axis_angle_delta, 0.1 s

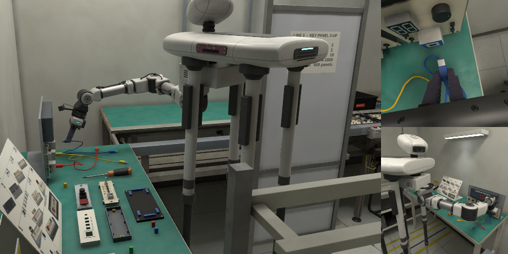R 766 307 72, 18 35 -92, 88 -48 -1, 14. Base. Camera -837 1259 677, 63 -72 -28, -75 -66 3

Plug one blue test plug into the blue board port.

position: 1.3 0.7 -0.6; rotation: 0.01 -0.85 -0.53 0.6; gripper: 0.0
base: 0.0 0.0 0.0
